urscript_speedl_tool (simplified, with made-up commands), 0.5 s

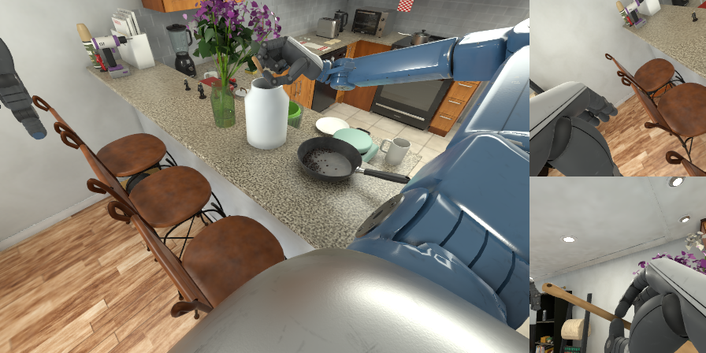R -14 255 714, -87 33 -37, -49 -72 49, 0, tips 25 55 154, 26 80 156, 9 64 89, -14 61 79, -31 59 72. L -433 206 385, 0 100 0, 71 0 -70, 136, tips 21 15 175, 30 -149 177, 6 -149 178, -18 -150 173, -40 -147 146. Camera 571, 0 69 72, 100 0 0

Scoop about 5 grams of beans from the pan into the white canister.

right: speedl(in_tool([0.033, -0.078, 0.016, 0.94, -0.36, -0.10]), a=5)
right: rq_move(255)
right: set_thumb([0.000, 0.000, 0.000])
right: set_index([0.000, 0.000, 0.000])
right: set_middle([0.000, 0.000, 0.000])
right: set_ring([0.000, 0.000, 0.000])
right: set_little([0.000, 0.000, 0.000])
left: speedl(in_tool([0.000, 0.000, 0.000, 0.00, 0.00, 0.00]), a=5)
left: rq_move(0)
left: set_thumb([0.000, 0.000, 0.000])
left: set_index([0.000, 0.000, 0.000])
left: set_middle([0.000, 0.000, 0.000])
left: set_ring([0.000, 0.000, 0.000])
left: set_little([0.000, 0.000, 0.000])
